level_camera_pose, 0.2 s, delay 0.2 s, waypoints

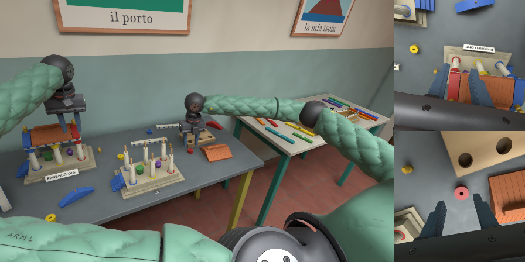R 27 595 840, 0 100 0, 92 1 38, 45. L -399 440 653, 0 100 0, -92 0 -38, 32. Camera 651, 5 53 85, 100 -9 0
R507649460500600500592501538045 L400610413500600500408500462032

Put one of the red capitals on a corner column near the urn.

R507653461500600500592500538045 L400610413501600499408500462032
